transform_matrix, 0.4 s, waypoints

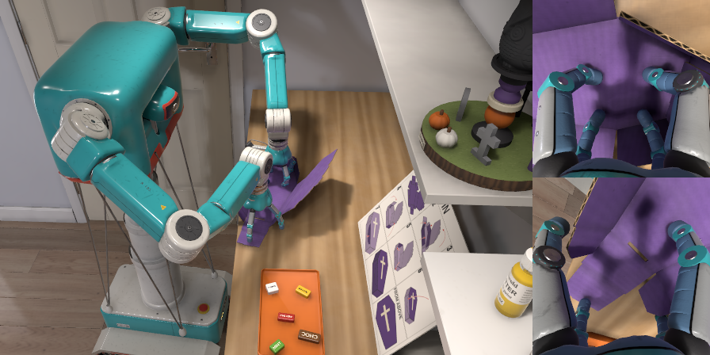R 404 -138 21, 0 0 -100, 99 -13 0, 126, tips 0 -72 122, 68 0 124, 0 71 122, -68 0 124. L 436 67 13, 1 0 -100, -62 78 -1, 62, tips 0 38 122, 35 0 122, 0 -37 122, -37 0 122. Base. Camera 558 -1050 998, -10 74 -66, 99 14 1
right matrix: 0.134 0.991 0.004 0.404 0.991 -0.134 -0.004 -0.138 -0.003 0.005 -1.000 0.021; gripper: 0.126; thumb: 0.000 -0.072 0.122; index: 0.068 0.000 0.124; middle: 0.000 0.071 0.122; ring: -0.068 0.000 0.124
left matrix: -0.783 -0.622 0.011 0.436 -0.622 0.783 0.001 0.067 -0.009 -0.006 -1.000 0.013; gripper: 0.062; thumb: 0.000 0.038 0.122; index: 0.035 0.000 0.122; middle: 0.000 -0.037 0.122; ring: -0.037 0.000 0.122
base: 0.000 0.000 0.000

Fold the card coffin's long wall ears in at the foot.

right matrix: 0.134 0.991 0.003 0.405 0.991 -0.134 -0.004 -0.138 -0.004 0.004 -1.000 0.021; gripper: 0.109; thumb: 0.000 -0.057 0.123; index: 0.049 0.000 0.123; middle: 0.000 0.065 0.123; ring: -0.049 0.000 0.123
left matrix: -0.783 -0.622 0.013 0.436 -0.622 0.783 0.000 0.069 -0.010 -0.008 -1.000 0.004; gripper: 0.069; thumb: 0.000 0.041 0.123; index: 0.041 0.000 0.124; middle: 0.000 -0.041 0.123; ring: -0.041 0.000 0.123
